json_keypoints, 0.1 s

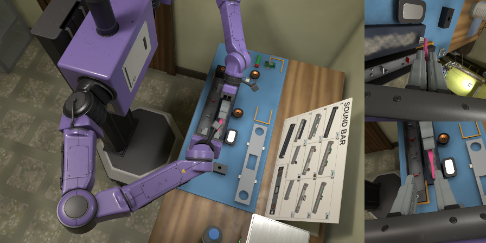R 427 -131 195, 0 72 -69, 100 0 0, 30. L 442 -2 107, 0 -75 -66, 0 -66 75, 6. Base. Camera 486 -544 1160, -16 40 -90, 95 31 -2
{"right": {"points": [427.0, -217.3, 277.8, 402.2, -130.7, 194.7, 452.2, -130.7, 194.8]}, "left": {"points": [442.6, 87.8, 186.9, 442.2, -10.7, 117.2, 442.2, 6.7, 97.6]}, "base": [0.0, 0.0, 0.000]}

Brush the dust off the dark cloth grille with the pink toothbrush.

{"right": {"points": [426.4, -215.9, 278.3, 401.6, -129.2, 195.2, 451.7, -129.3, 195.3]}, "left": {"points": [442.3, 126.4, 176.4, 442.5, 29.6, 104.7, 442.5, 42.8, 89.7]}}
